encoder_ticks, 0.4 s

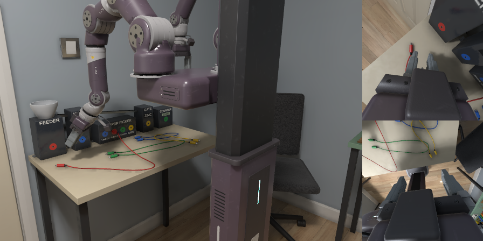R joints -6 -6 28 125 0 33 6, 311 -162 344, 0 0 -100, 0 -100 0, 94. L joints 3 43 55 81 37 -34 -1, 460 288 92, 44 37 -82, 64 -77 0, 27. Torso joints 801. Base. Camera -561 684 455, 69 -68 -26, -70 -71 0
1979,1982,2363,3474,2049,2421,2116,94,2086,2533,2673,2972,2470,1658,2039,27,801,0,0,2048

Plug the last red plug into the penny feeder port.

1979,1982,2363,3475,2048,2421,2117,94,2138,2607,2665,2919,2499,1646,2046,27,801,0,0,2048
